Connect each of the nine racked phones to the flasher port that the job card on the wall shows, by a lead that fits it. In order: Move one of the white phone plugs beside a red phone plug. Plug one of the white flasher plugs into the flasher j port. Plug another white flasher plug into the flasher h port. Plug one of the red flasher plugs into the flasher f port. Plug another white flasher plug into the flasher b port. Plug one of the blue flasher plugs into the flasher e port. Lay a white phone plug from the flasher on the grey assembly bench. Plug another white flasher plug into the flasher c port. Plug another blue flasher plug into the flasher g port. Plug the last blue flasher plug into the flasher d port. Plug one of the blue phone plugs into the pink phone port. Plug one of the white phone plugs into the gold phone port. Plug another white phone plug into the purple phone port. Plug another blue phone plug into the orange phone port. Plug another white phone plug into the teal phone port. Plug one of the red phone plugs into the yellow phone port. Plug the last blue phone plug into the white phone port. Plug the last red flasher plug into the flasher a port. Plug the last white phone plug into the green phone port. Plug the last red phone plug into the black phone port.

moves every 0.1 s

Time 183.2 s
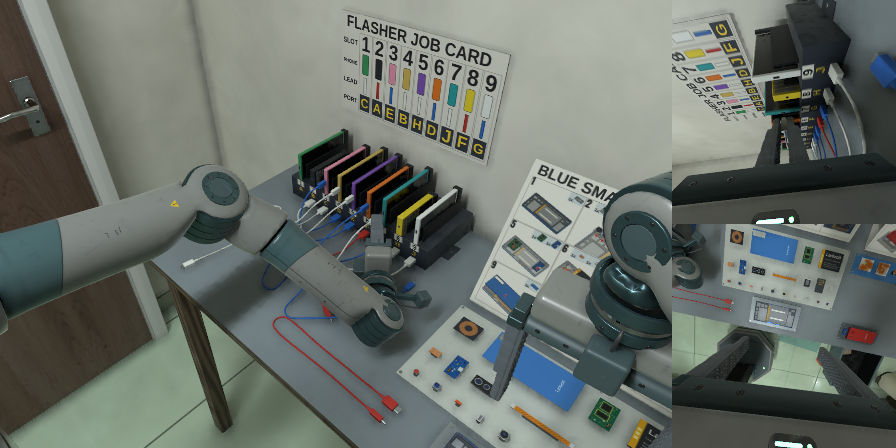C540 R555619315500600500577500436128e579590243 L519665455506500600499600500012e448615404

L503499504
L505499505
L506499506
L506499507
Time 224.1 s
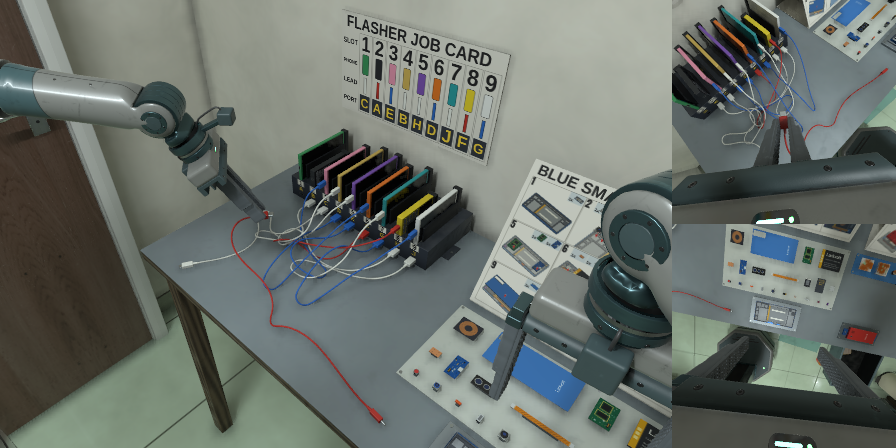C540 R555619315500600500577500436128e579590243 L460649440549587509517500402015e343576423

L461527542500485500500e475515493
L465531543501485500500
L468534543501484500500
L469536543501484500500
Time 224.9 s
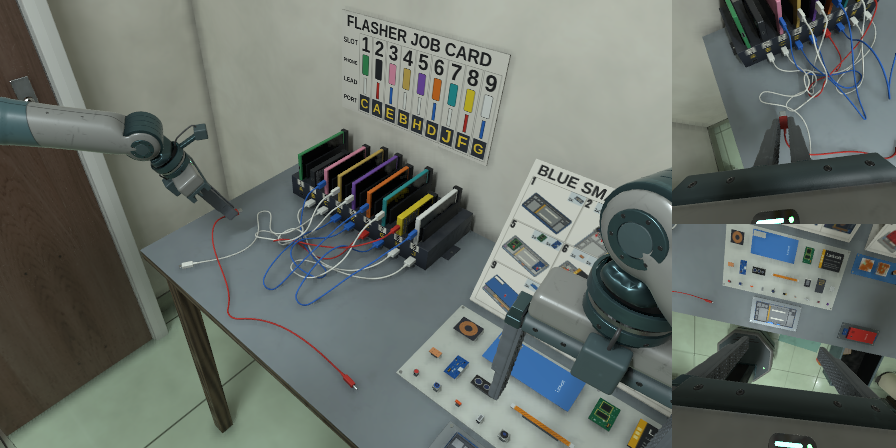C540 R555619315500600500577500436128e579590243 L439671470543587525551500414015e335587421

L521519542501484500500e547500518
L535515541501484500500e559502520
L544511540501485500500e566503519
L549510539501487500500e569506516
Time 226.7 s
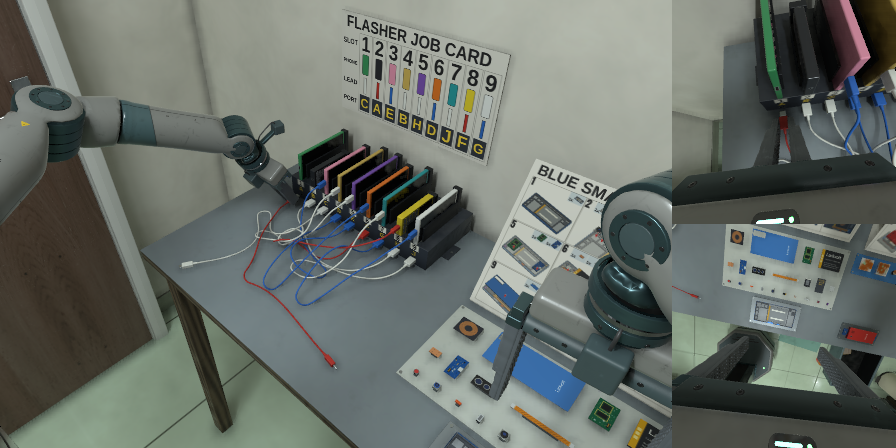C540 R555619315500600500577500436128e579590243 L470685501534587537572500431015e381594431

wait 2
L501498500
L502498501499500501500
L504498503498500502500
L506498504
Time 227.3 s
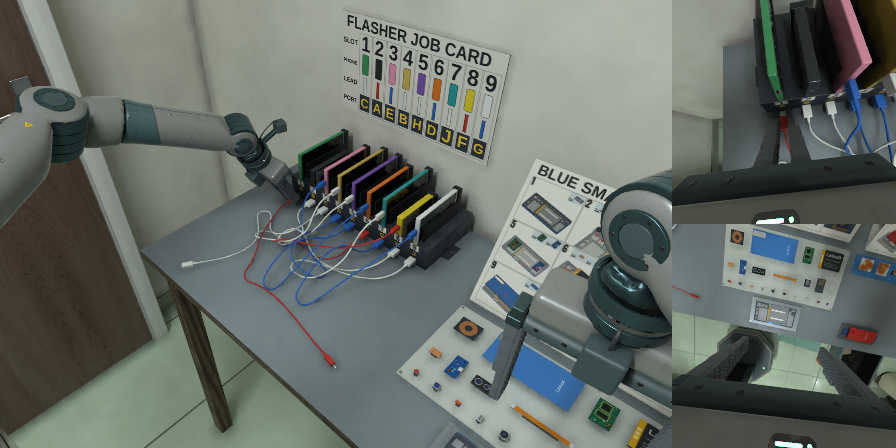C540 R555619315500600500577500436128e579590243 L470685502533588535572500431015e382594431

L508498505
L508498506
L508498507
L508498508
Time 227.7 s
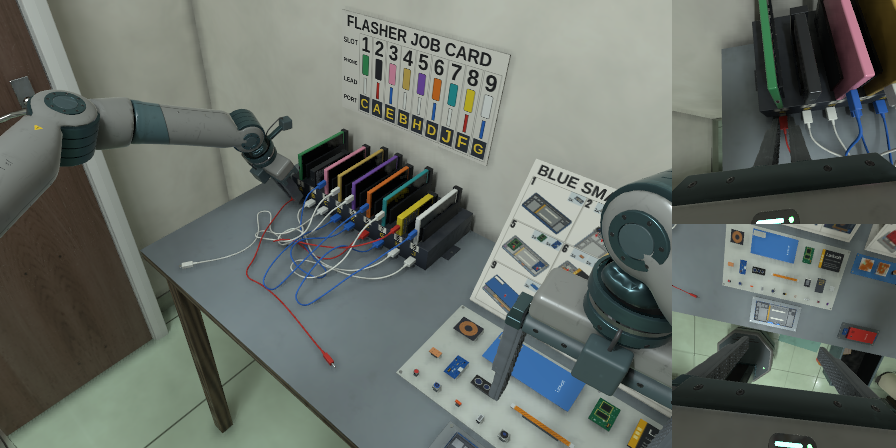C540 R555619315500600500577500436128e579590243 L472684503532589534572500431015e386596431

L508499508
L507499508
hold
hold
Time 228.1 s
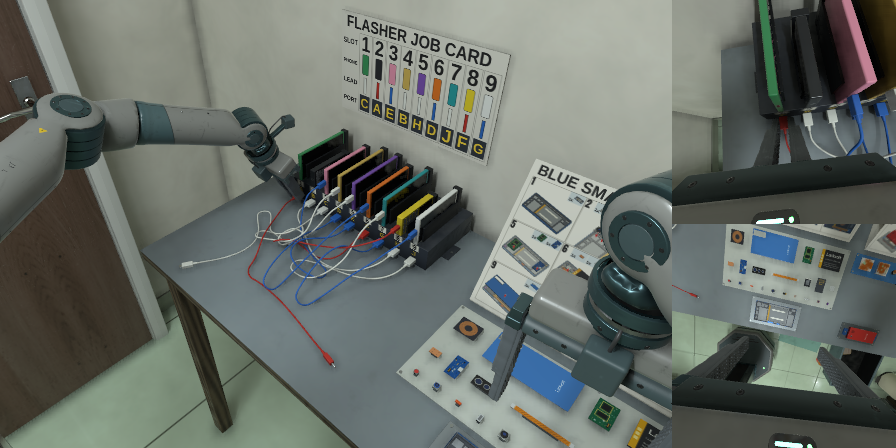C540 R555619314500600500577500436128e579590243 L473684504531589533572500431015e389597431

L503499504
L502499502
L500499500
L498499498
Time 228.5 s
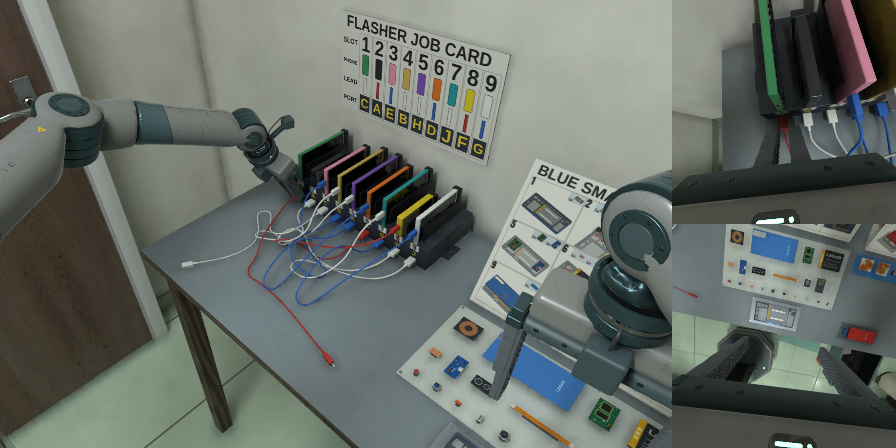C540 R555619315500600500577500436128e579590243 L473684504532589534573501431015e388596431

hold
hold
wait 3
L499498498
L499498497
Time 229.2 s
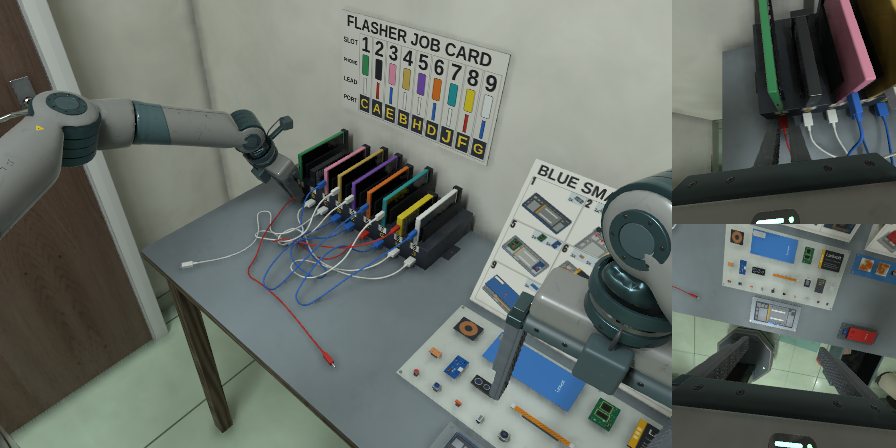C540 R555619315500600500577500436128e579590243 L473684504533588535573501431015e387596431

hold
hold
hold
L498498497499500500514
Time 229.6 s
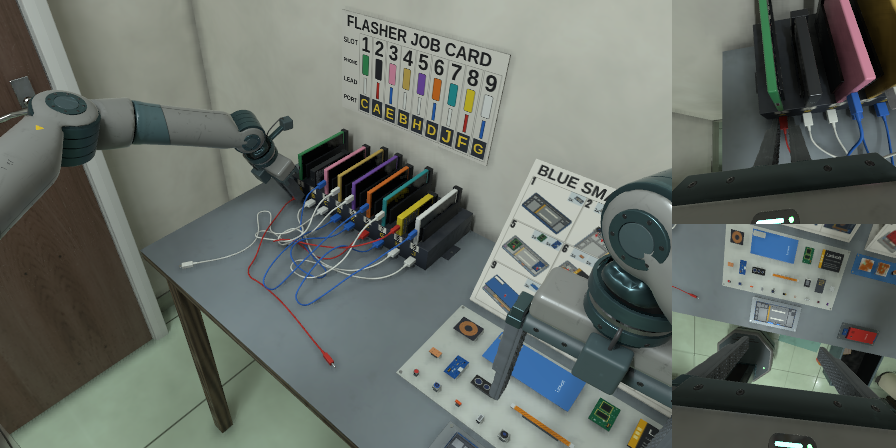C540 R555619315500600500577500436128e579590243 L473684504533588535573501431015e386596431

L498498497499500500509
hold
hold
L498495498501501500500
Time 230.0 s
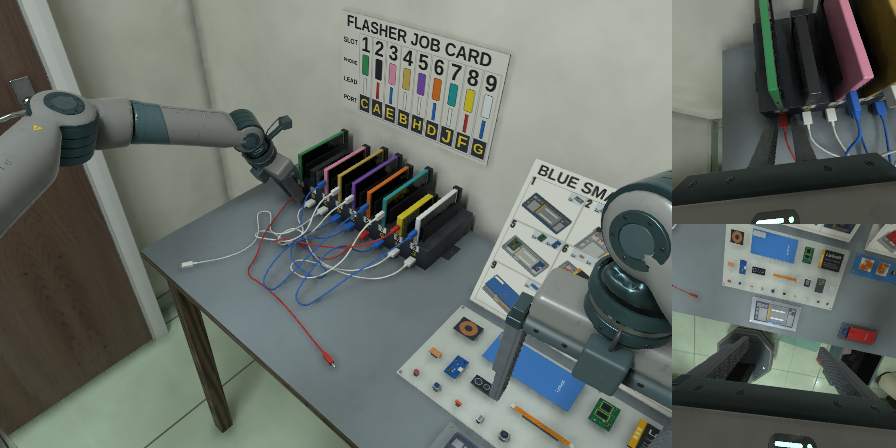C540 R555619315500600500577500436128e579590243 L473684503533588535573500431024e386596431

L496488495501501499500
L491479487502503498500e479483500
L485472474502507496500
L480470460503512495500
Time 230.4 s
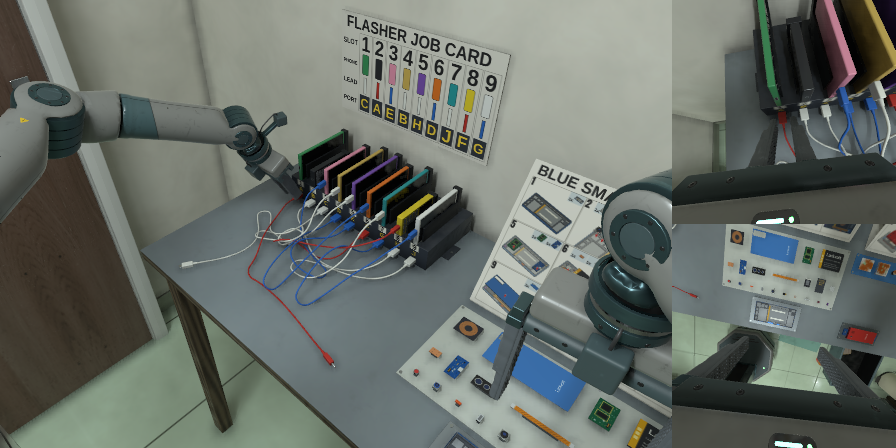C540 R555619315500600500577500436128e579590242 L471679500536587535570500429024e379591431

L474473447503517495500
L472475439503520495500e433489491
L471477435502521495500e433492487
L472477434502521495500e435497484
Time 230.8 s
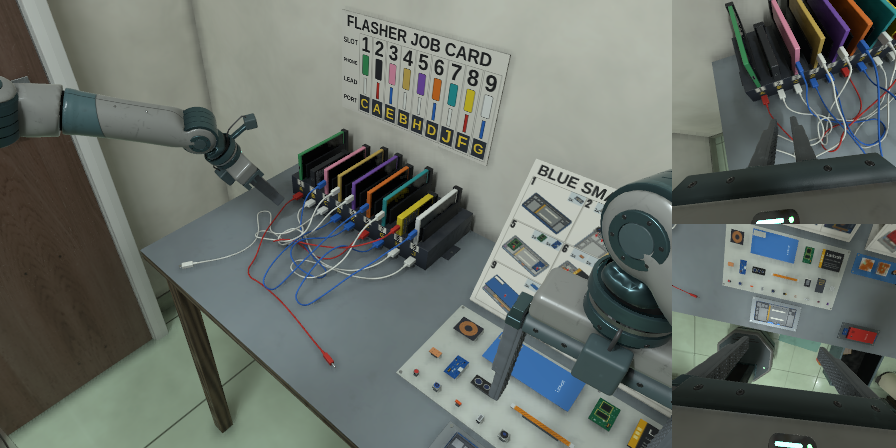C540 R555619315500600500577500436128e579590242 L462670481547583530554500416024e356586428

L472478433502521495500e439501482
L472478434502521495500e442504480
L472479435501521495500e445505478
L476481444501519495500e453505479
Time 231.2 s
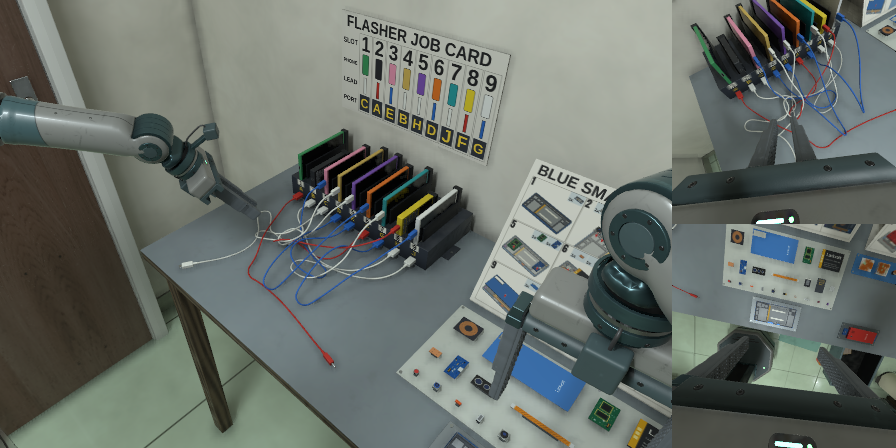C540 R555619315500600500577500436128e579590243 L453663460558579520533500406024e335586421

L481486457501515496500
L488490472
L494495485500505499500
hold
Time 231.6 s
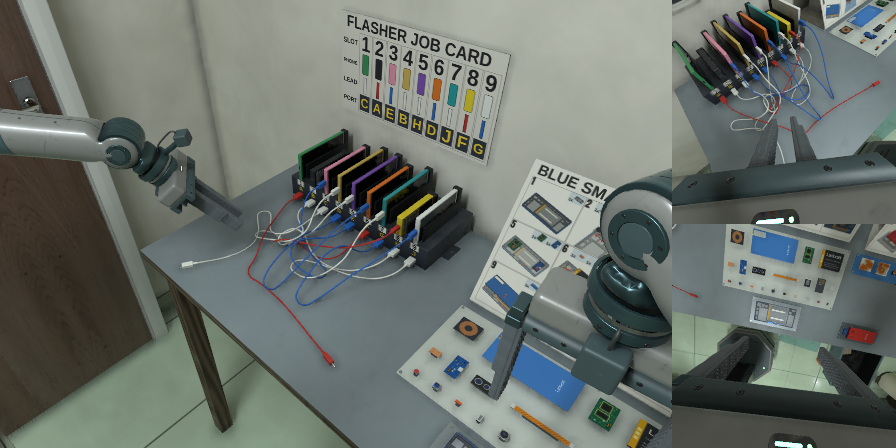C540 R555619315500600500577500436128e579590243 L448659448563577514521501402024e325588417

hold
hold
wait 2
L500499499
L501499500
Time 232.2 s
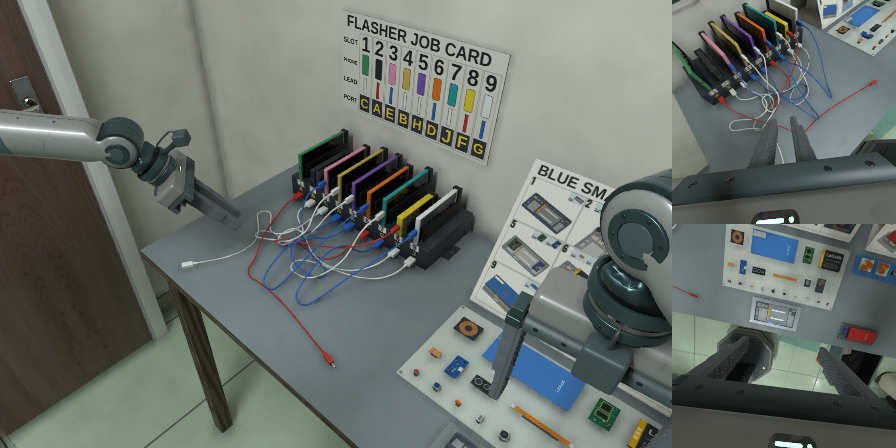C540 R555619315500600500577500436128e579590243 L448659448563577513520500402024e325588416

hold
hold
hold
hold
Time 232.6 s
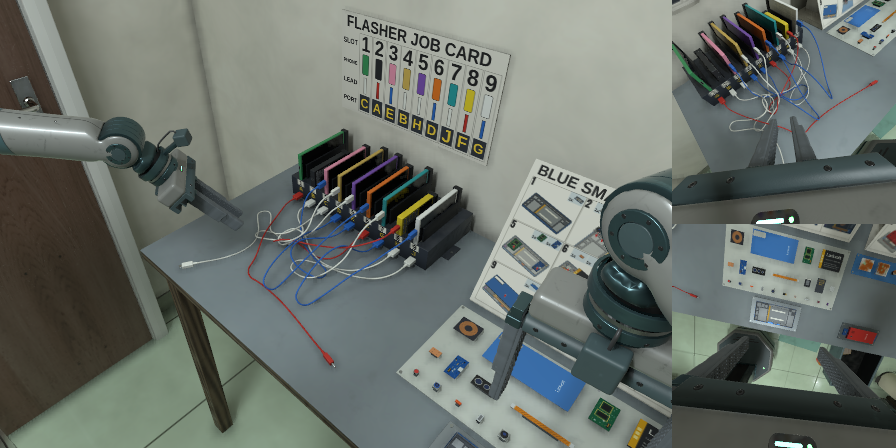C540 R555619315500600500577500436128e579590243 L448659448563577513519500402024e325588417

B503503500
B511510500
B521521500
L499503503 B531530500
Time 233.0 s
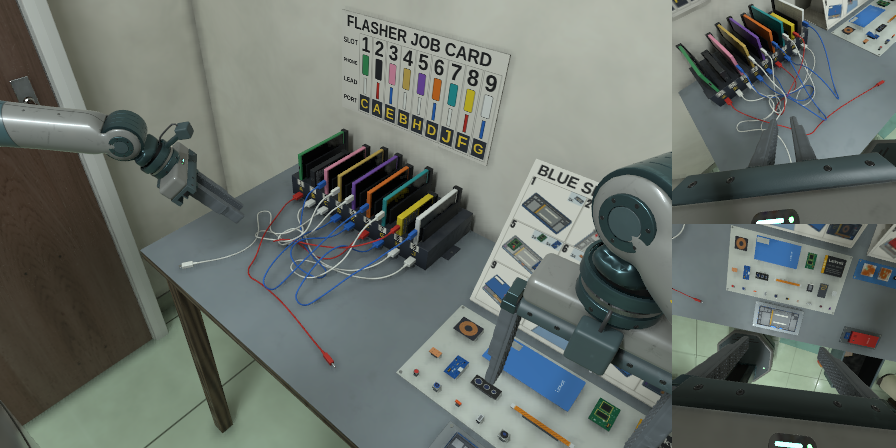C540 R555619319500600501577501436128e578590249 L448658453563577513520501402024e325588423

L498504504499500500500 B539537500
B542540500
B540539500
B535534500
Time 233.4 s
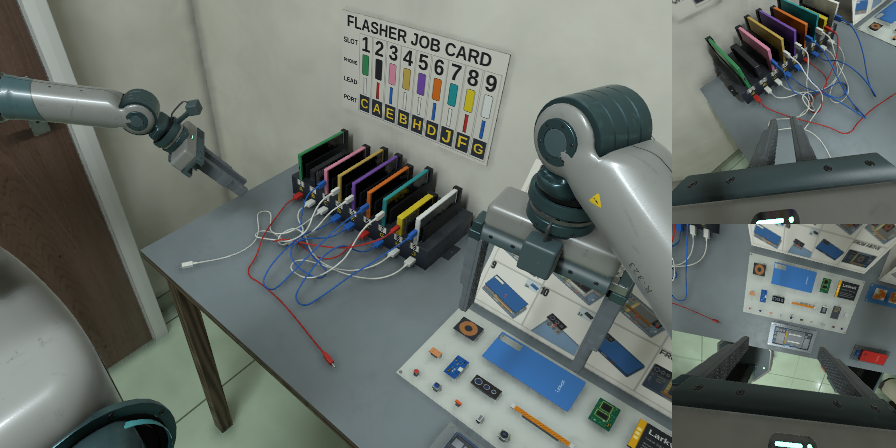C540 R552620348500600499577500436128e576590272 L446660481563577512520500402024e324588446

B528527500
B518517500
hold
hold
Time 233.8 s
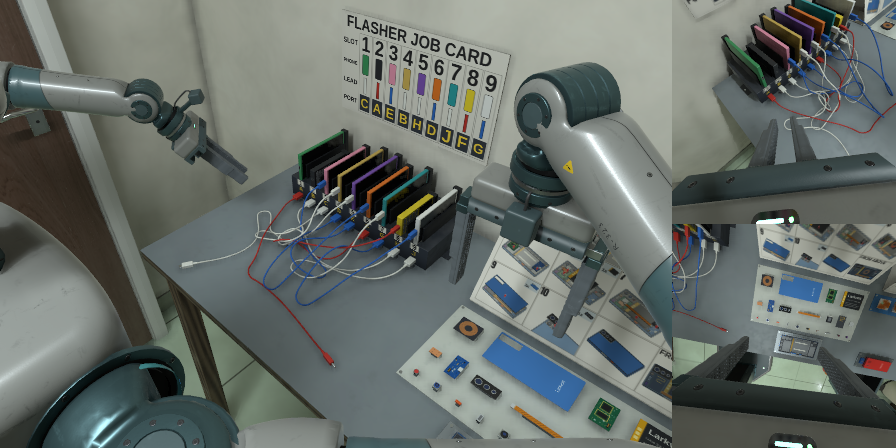C540 R552619356500600499577500436128e576590283 L445660490563577512520500402024e322588458

hold
hold
hold
hold
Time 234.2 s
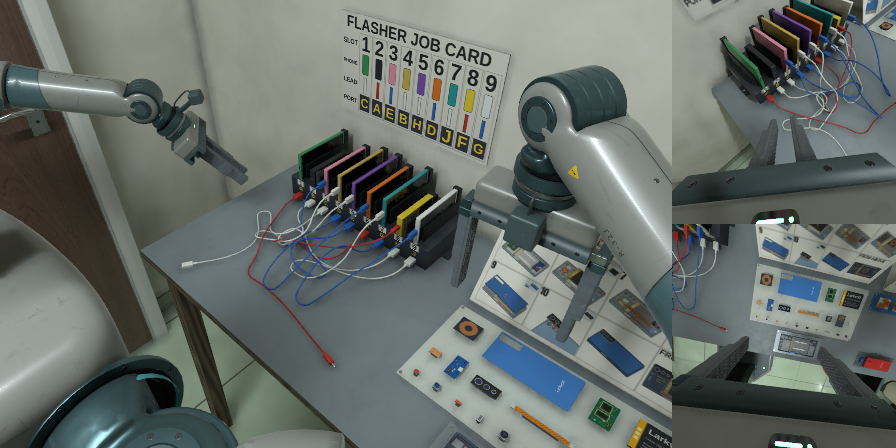C540 R552619355500600500577500436128e576590283 L445659489563577512520500402024e323588457

hold
hold
L499499497500503500500
L498500496500506500500
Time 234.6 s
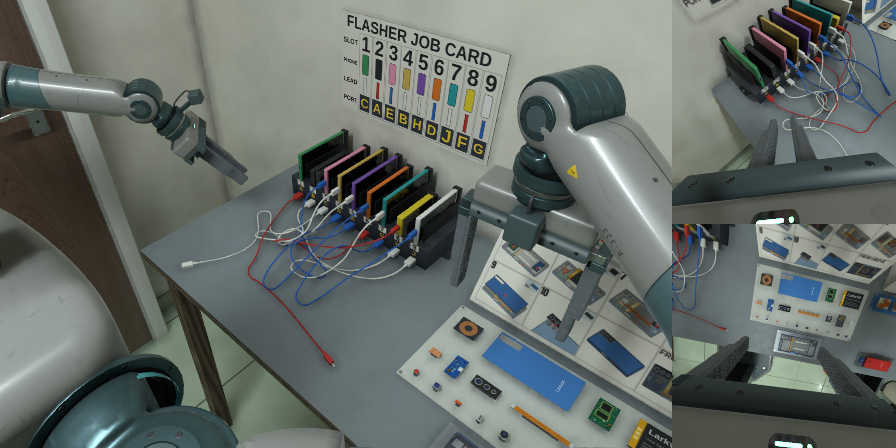C540 R552619355500600500577500436128e576590283 L445659489563577512519500402024e322588457

L496502494500512500500
L494502491500518499500
L493502489500522499500
L493502488500524499500
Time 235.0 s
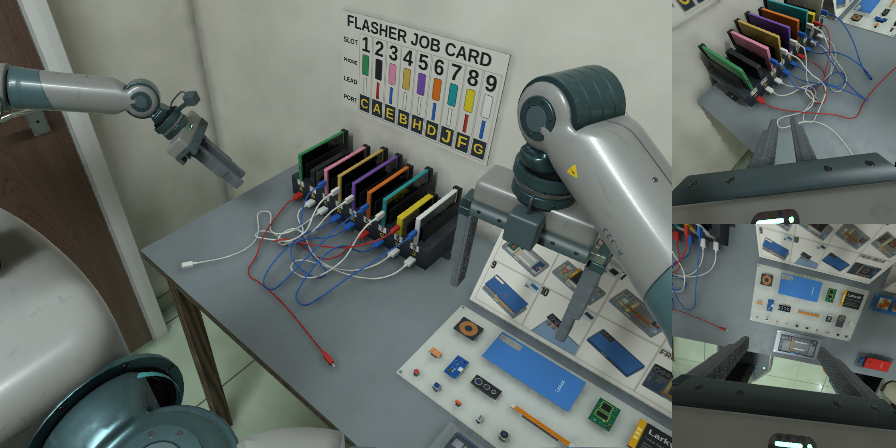C540 R552619355500600500577500436128e576590283 L443660486564577501501500400024e322590457

L493502488500525499500
L493502487499526499500
L493502487499526499500
L492502487500525499500
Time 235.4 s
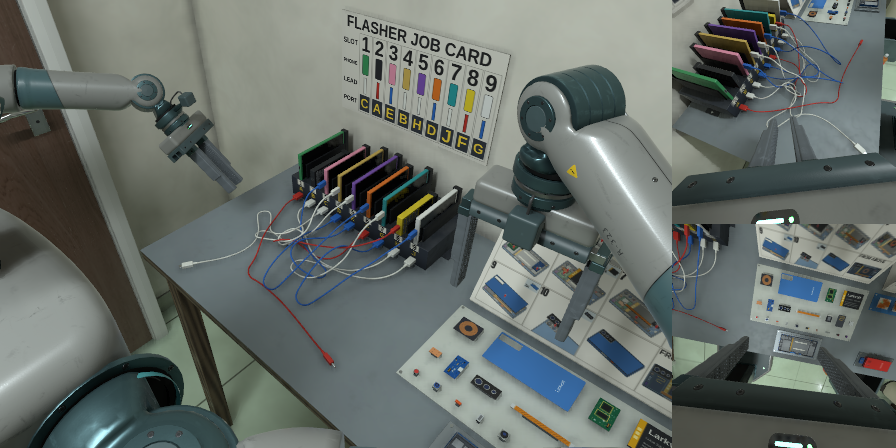C540 R552619355500600500577500436128e576590283 L441662482562576479468499405024e324592458

L492503488500525499500e517503509
L492503488500525499500e520501510
L492503488500525499500e522502511
R500500499 L492503488500525499500e524501511
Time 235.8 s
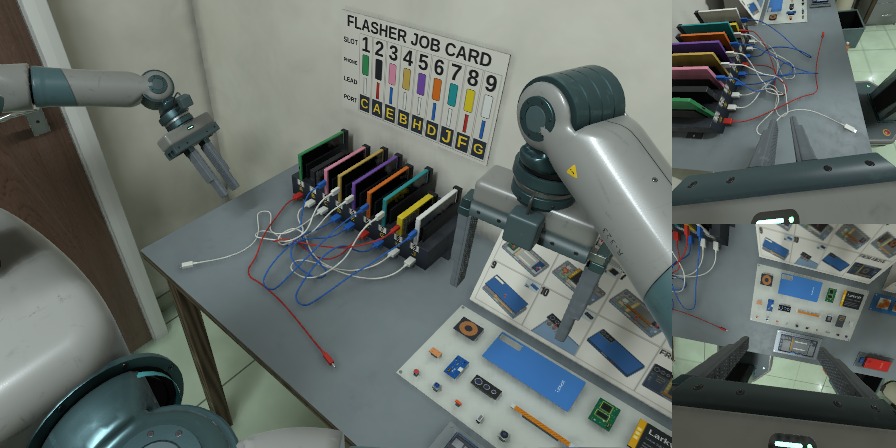C540 R552619355500600500577500436128e576590283 L438663478554575462442500418024e329593461

L492502488500525499500e526503512
L492502488500525499500e526502511
L492502488500525500500
L492503487499525500500
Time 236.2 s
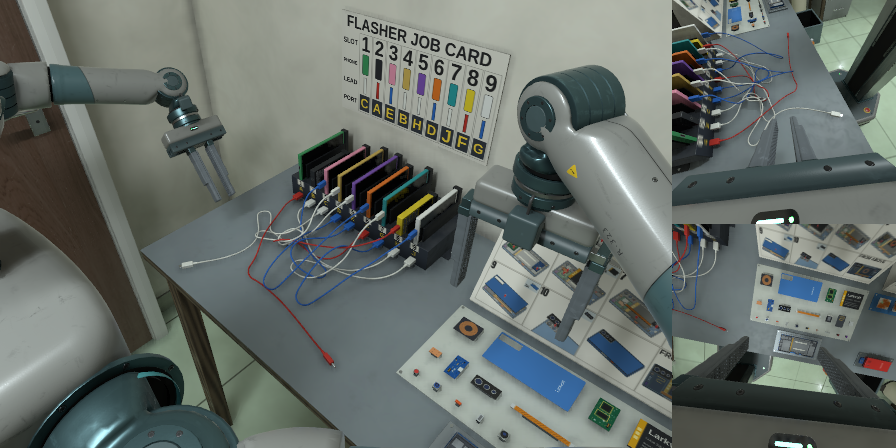C540 R552619355500600500577500436128e576590283 L435664474541574447421500439024e337593464

L492503488499525500500
L492503488499525500500
L492503488500525500500
L492503488500525500500
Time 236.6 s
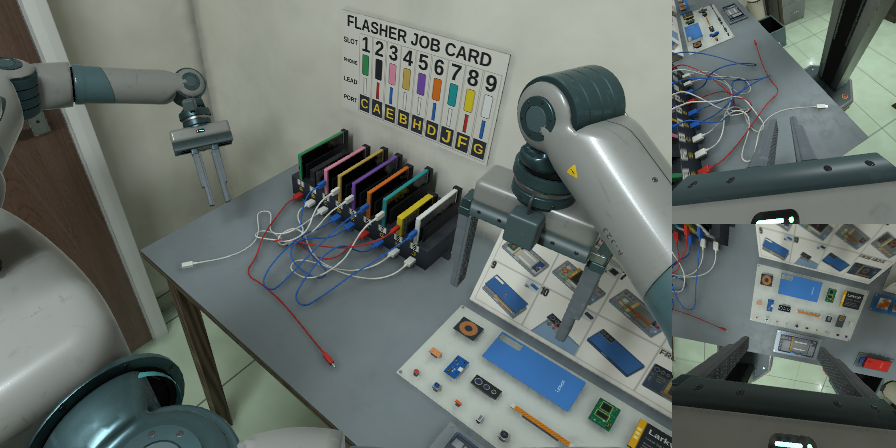C540 R552619356500600500577500436128e576590283 L433666471524574437407500464024e346595468

L492502487500526500500e533501509
L492503487499525501500e532500508
L492503488499525501500e532500506
L492503488499525500500e531501506
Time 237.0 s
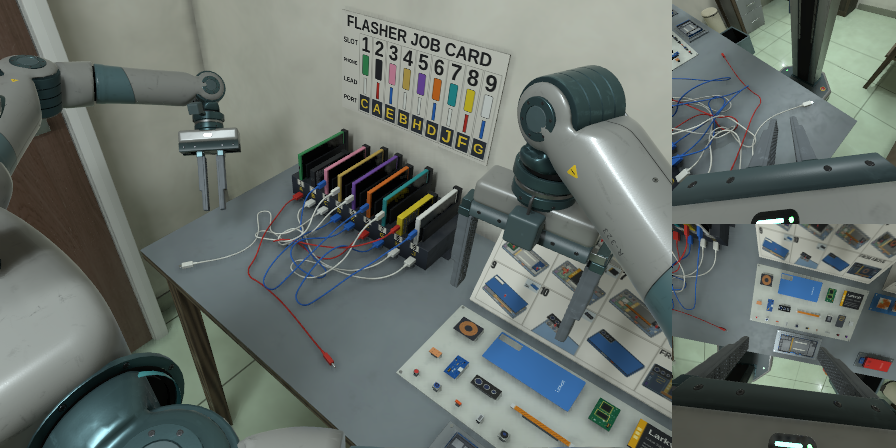C540 R552620355500600500577500436128e576590283 L430667467504573432400500493024e355595470

L492502488499525500500
L492502488500525500500
L492503488500525500500
L492503488499526500500
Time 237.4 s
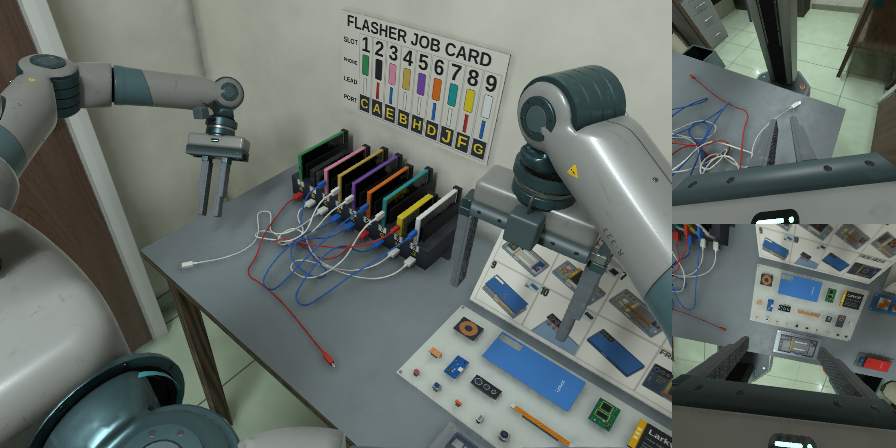C540 R552619355500600500577500436128e576590283 L428668463485573433403500523024e363595471

L492503488499525501500e526500503
L492503488499525501500e526499502
L492503487500525500500
L491505487499525500500
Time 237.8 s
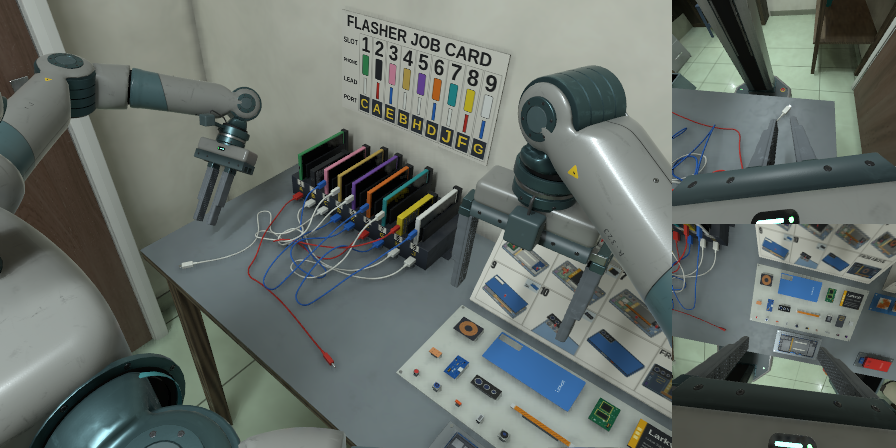C540 R552620355500600500577500436128e576590283 L425669459465572440413500550024e371595472

L490506486500525500500
L489508485499525501500
L489510484500525501500e518502500
L489511483499525501500e519501500
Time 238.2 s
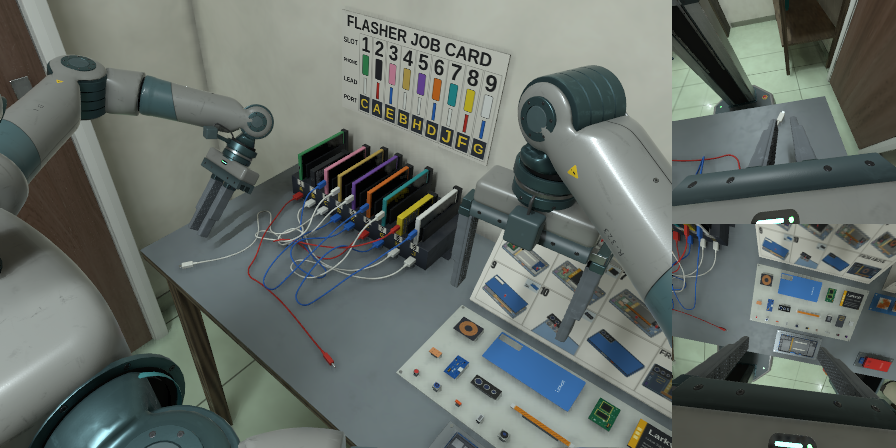C540 R552619355500600500577500436128e576590283 L422673454449571452432500573024e376596472

Re500501503 L488512483500525500500e517503500
L488513483499525500497e516504500
L488513483500524500500e515507499
L489512484500523501500e515506499
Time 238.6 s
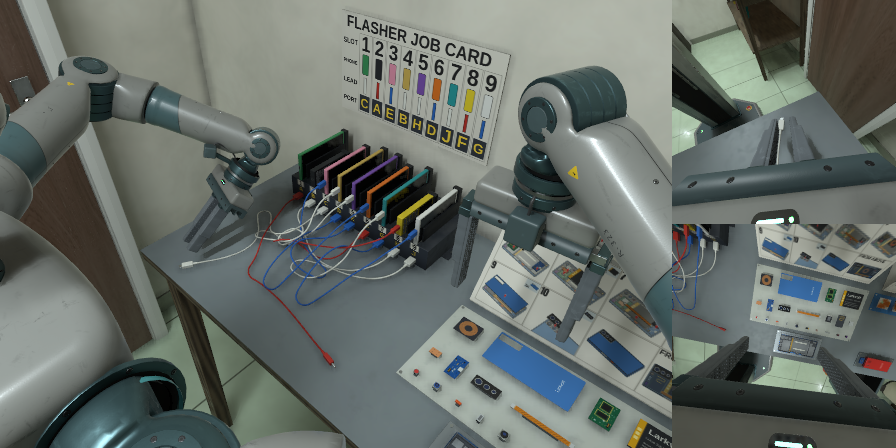C540 R552619355500600500577500436128e576591284 L418677448437571469456500590021e381597472

L492509487500518500500e514502499
L494506491499513500500e513498499
L496504495499507500500e510493500
Le509493500
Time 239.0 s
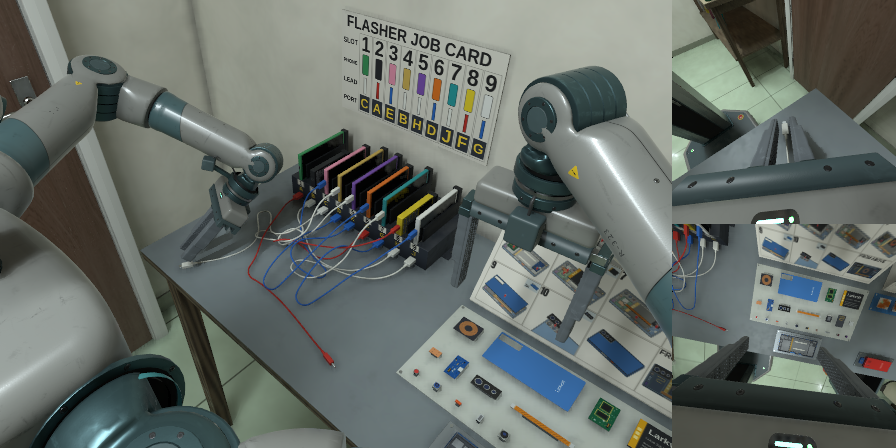C540 R552620355500600500577500436128e576590283 L416680446433571479470500595021e385597472

L499500499500501500500
hold
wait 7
L498500500
hold
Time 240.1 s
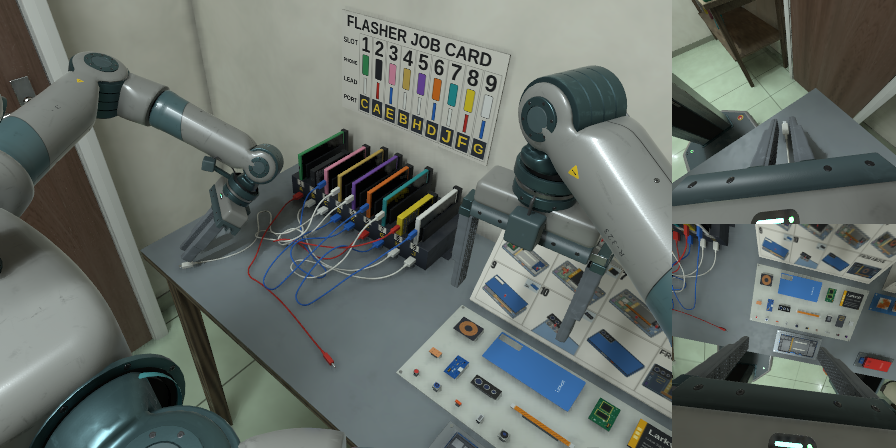C540 R552620355500600500577500436128e576590283 L416680445432571479470500596021e386595472

hold
hold
L499504499
L499509499
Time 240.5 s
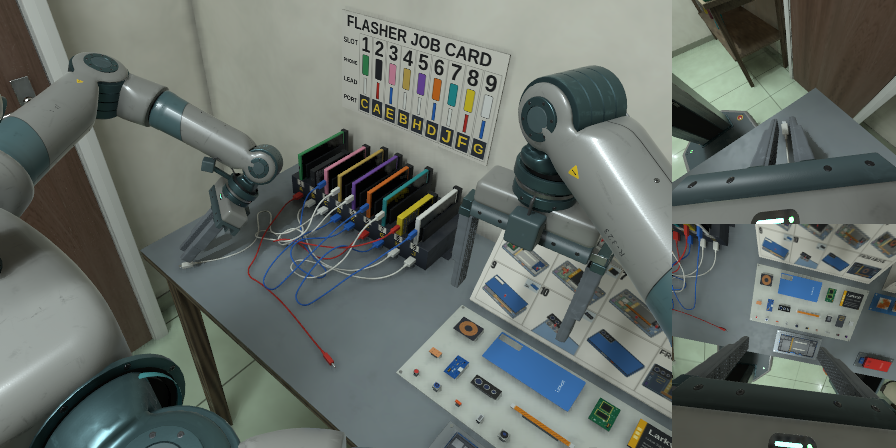C540 R552619355500600500577500436128e576590283 L416681446432571479470500596021e386595472

L499514499
L499515499
L499513499
L499509499
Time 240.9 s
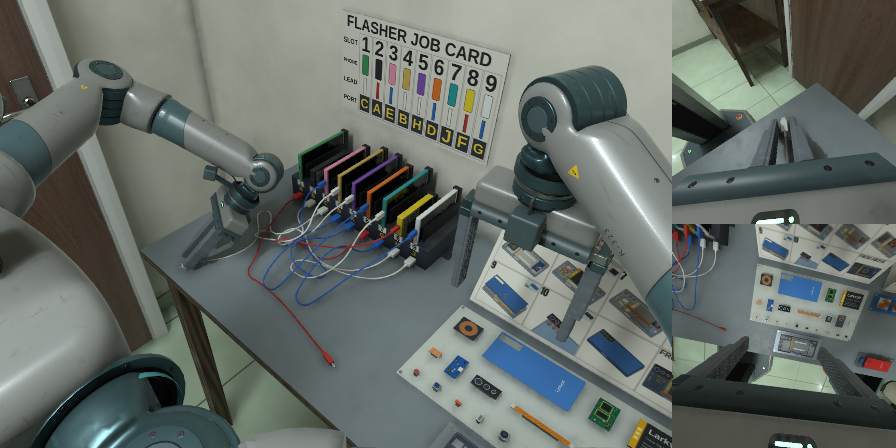C540 R552620355500600500577500436128e576590283 L416685445432570479470500595021e386599472

L499505499
hold
hold
L499500500501500499479
hold
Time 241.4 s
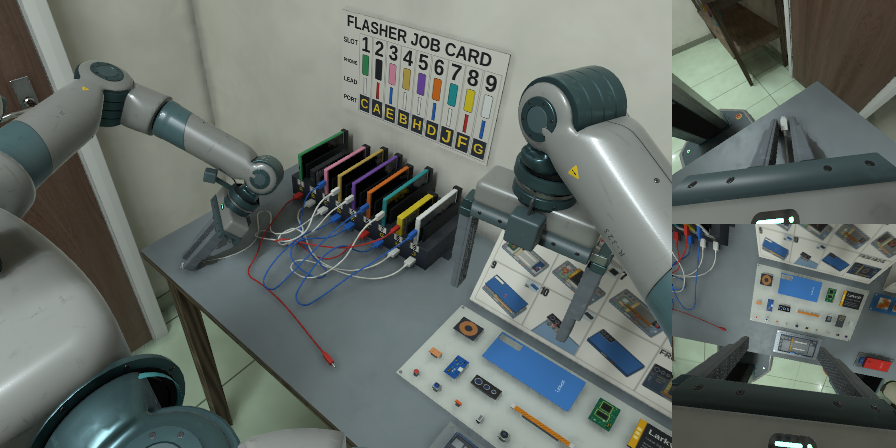C540 R552619355500600500577500436128e576590283 L416686445432571479470500596013e387599472

hold
L499500500500500500500
hold
hold
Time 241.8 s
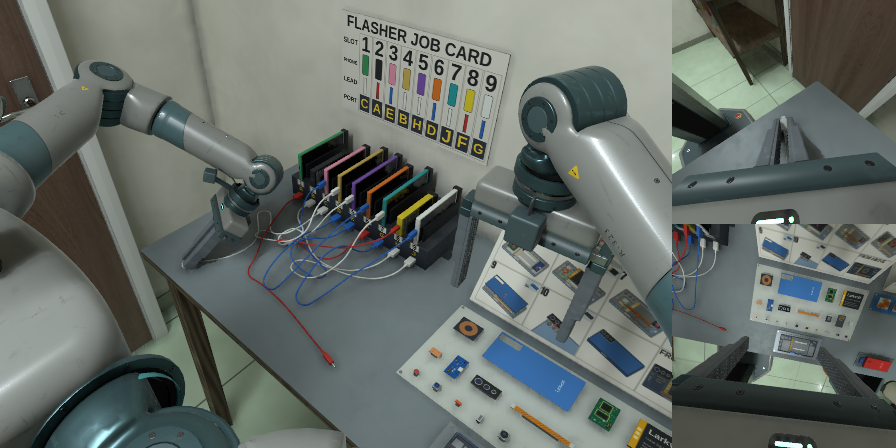C540 R552620355500600500577500436128e576590283 L416686445433571479470500596012e386599472

L499493500502495501500
L500487500504489502500
Re500501502 L502481500506483504500e498489500
L503481501507480505500e499488501
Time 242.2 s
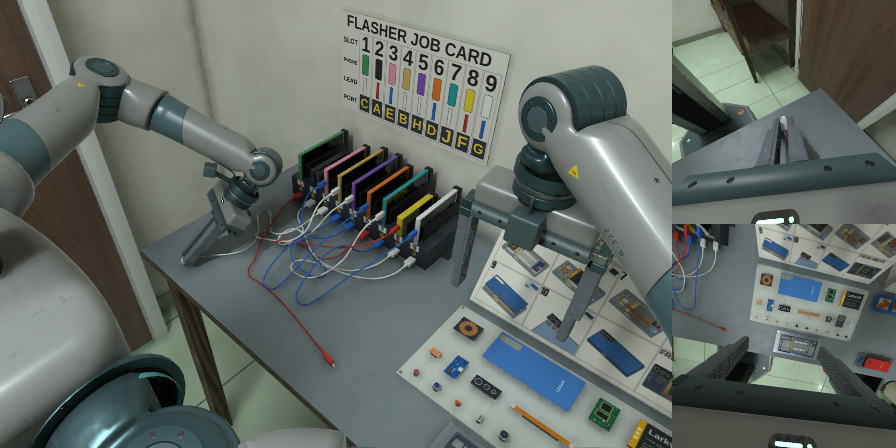C540 R552620355500600500577500436128e576590283 L416683445433570475461496592012e385598472

L505481502507478507500
L505482502507477507500
L505483502508477507500
L505482502508478507500
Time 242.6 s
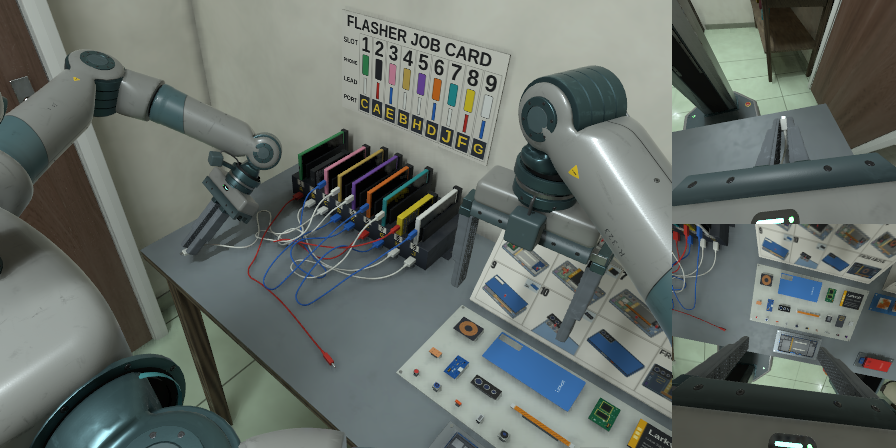C540 R552620355500600500577500436128e576590283 L419676446437568462437483575012e384594472

L505482501508478507500
L505482501507478507500
L505483501507477507500e495491500
L506483503507477507500e496490500
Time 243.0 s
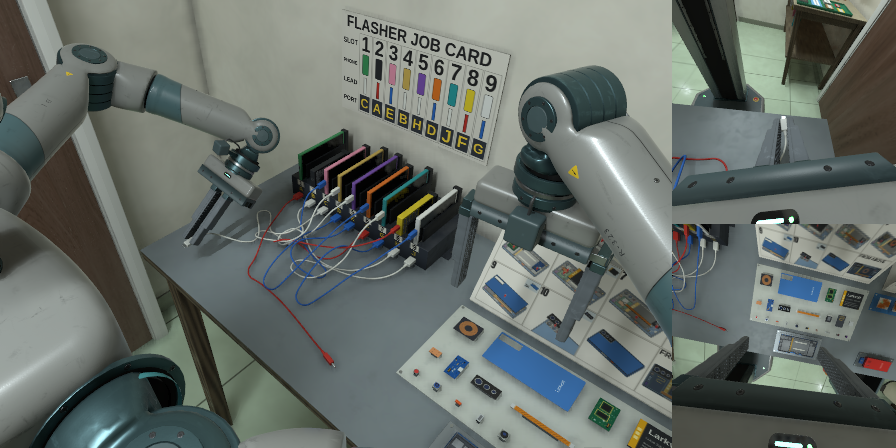C540 R552619355500600500577500436128e576590283 L420671447441566453423473558012e382591472

L506484505506477507500e498491500
L507485506505478508500
L508487508503478509500
L509489510502478510500
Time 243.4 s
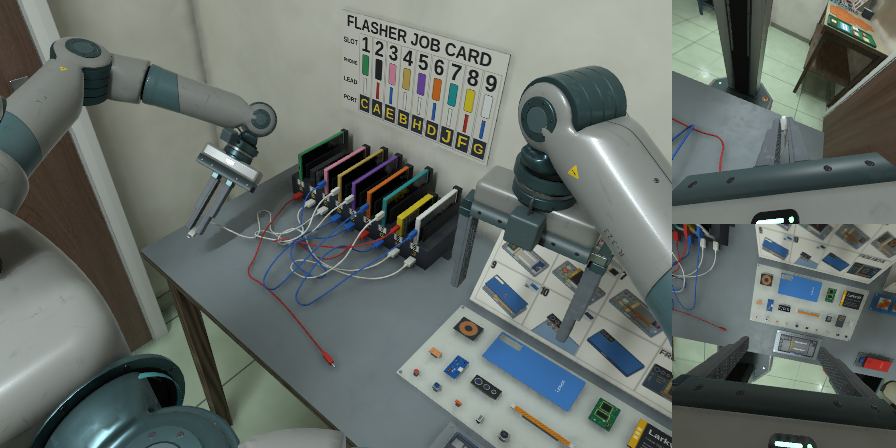C540 R552619355500600500577500436128e576590283 L423666450450564441413461531012e380588472

L510491512501477510500
L510491513501477510500e505503500
L510491513501477510500e504502500
L510490513501478510500e505501500
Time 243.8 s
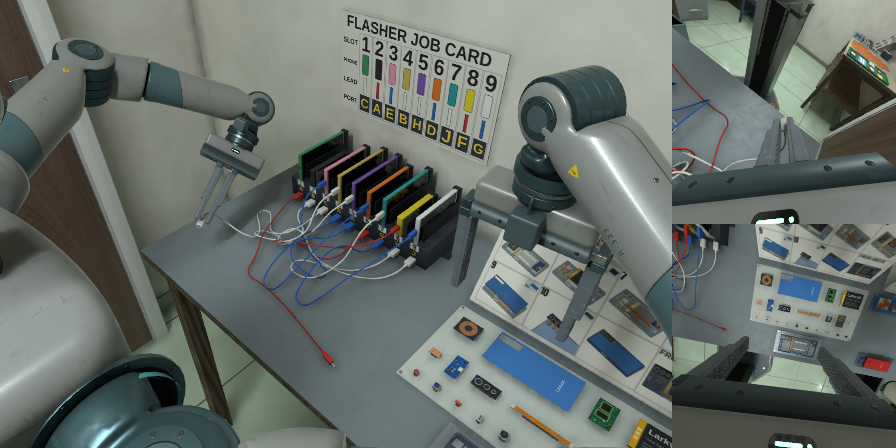C540 R552619355500600500577500436128e576590283 L427663454459560431413451509012e381589472

L510491513501478510500e504502500
L509491513500478510500e503503500
L509491513500477510500e500503500
L510491513499477510500
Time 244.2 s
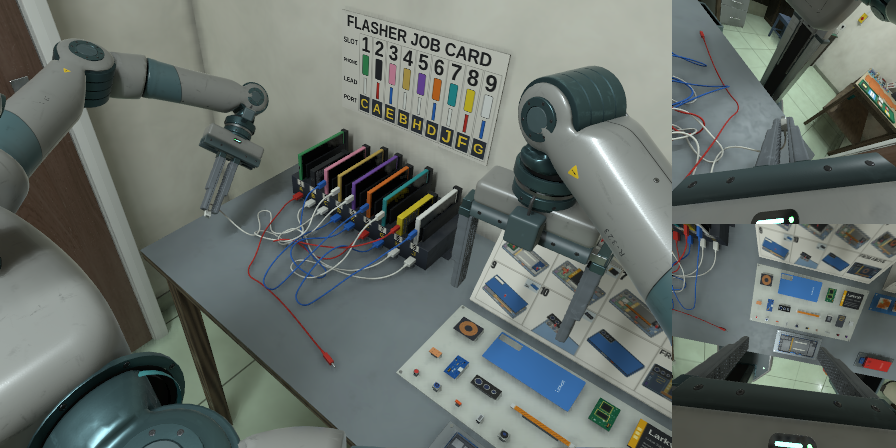C540 R552620355500600500577500436128e576590283 L430661458472556422420441487012e381589472

L510491513498477509500e495510500
L510491512497478509500e494514500
L510491512496478508500
L510491512495477508500
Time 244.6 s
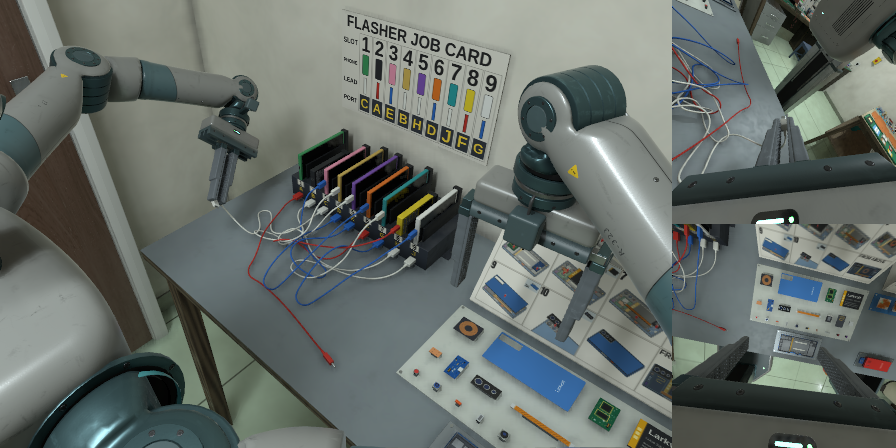C540 R552619355500600500577500436128e576590283 L434657463490550414435431468012e378593472

Re500500502 L510491513494477508500e491517500
L510491513493477508500
L510491513493477507500e488519500
L510490513493477507500e485517499
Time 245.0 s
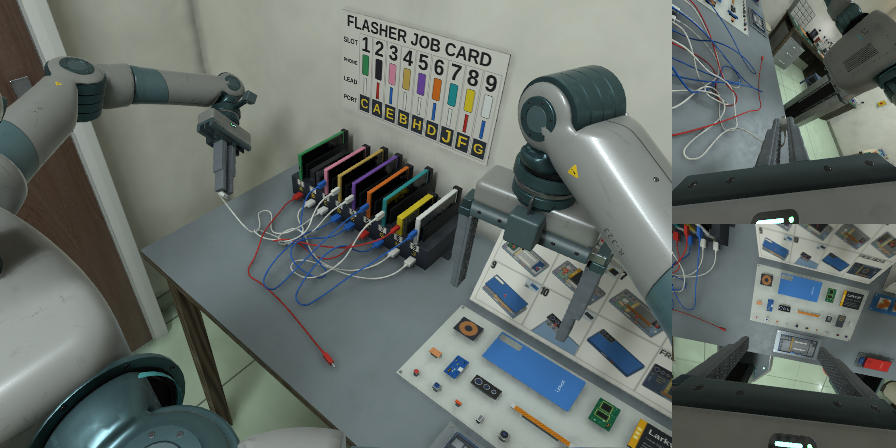C540 R552619355500600500577500436128e576589283 L437655468507544411450424459012e374597472

L510491513493477507500e482518498
L510491512493477507500e480519498
L510492512493477506500e477521497
L510493513492477505500e477521496
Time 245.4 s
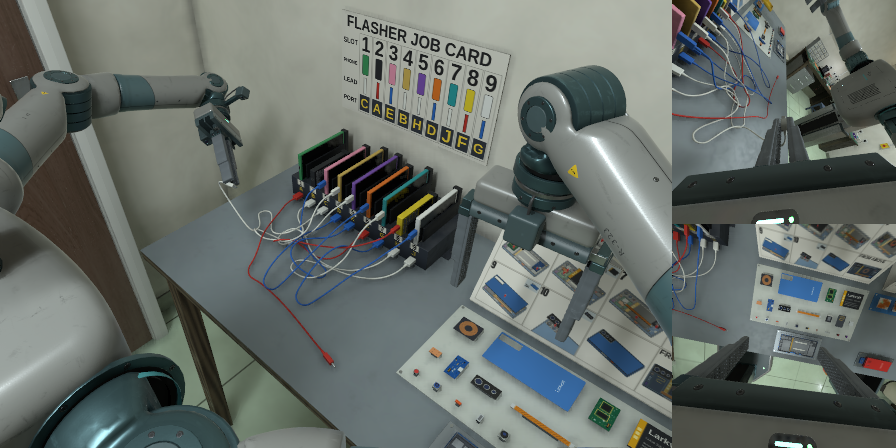C540 R552619355500600500577500436128e576589283 L442652473530538412470417454012e366603471

L511497513491477504500e478525495
L511500513490477502500e476527493
L511503512490477500500e475530492
L512504512490477499500e474531490
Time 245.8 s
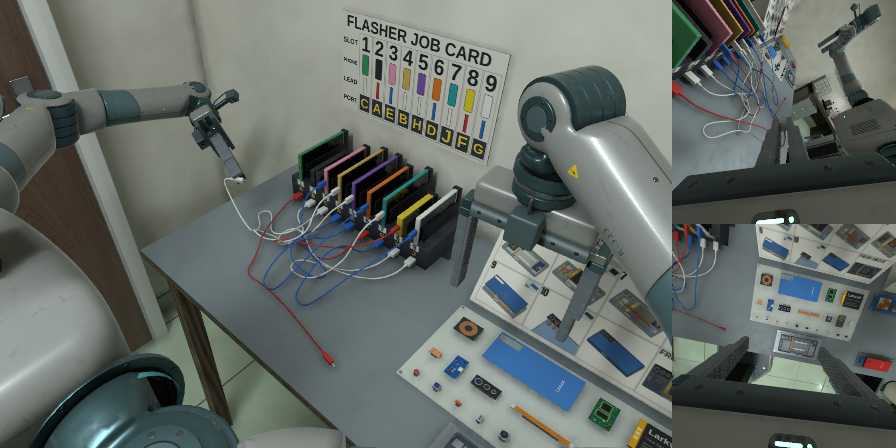C540 R552619355500600500577500436128e576589283 L446652477552529420484411457012e357611469

L512505512490477498500e473531488
L512505512490477498500e473531487
L512505512490477498500e473530486
L512505512489477498500e473529484
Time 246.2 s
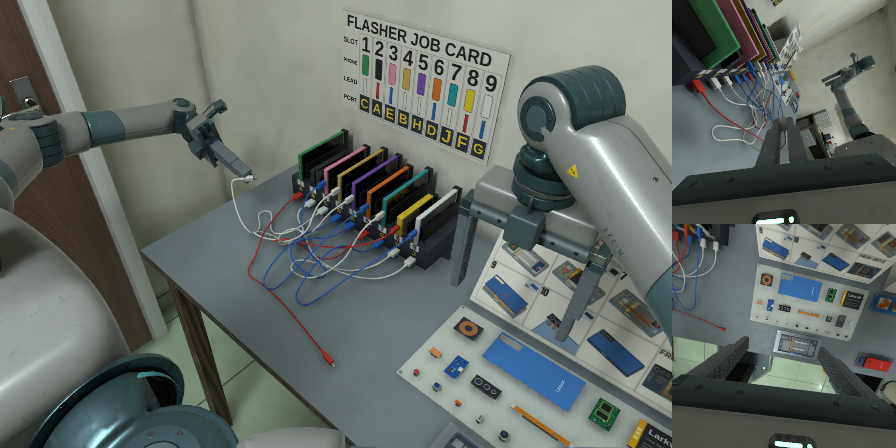C540 R552619355500600500577500436128e576589283 L450655482572520433493406465012e347621465

L512505513489477497500e474530482
L512506513489477497500e476529482
L512506513490477498500e476529480
L512506512490477498500e477528480
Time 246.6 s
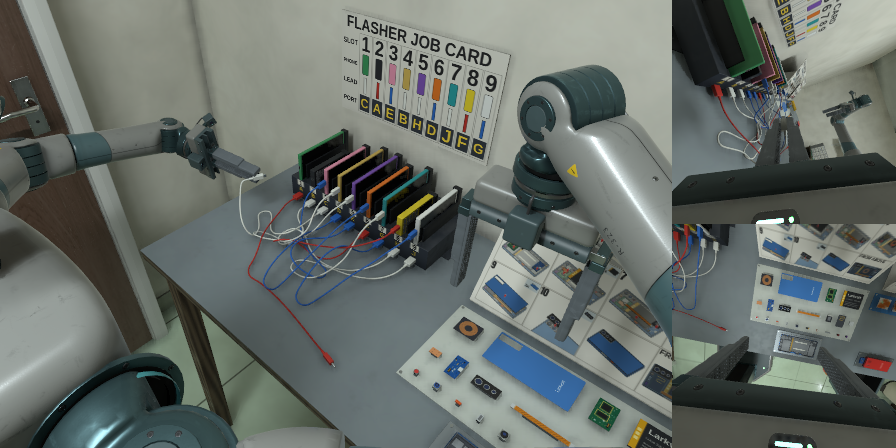C540 R552619355500600500577500436128e576589283 L454657486586511450498403475012e338631459

L512505512490477498500e478528478
L512505512490477498500e480528478
L512505513490477498500e483530477
L512506512490477498500e486532476
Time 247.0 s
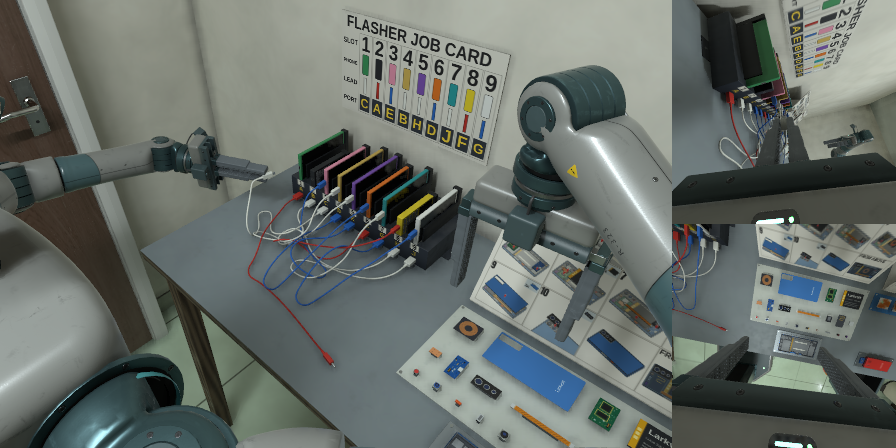C540 R552619355500600500577500436128e576589283 L458659491597504477502401488012e331640451

L512506512490477497500e490534475
L513506513490478497500e497534477
L518510517492483498500e512535483
L522512521495489499500e527534490
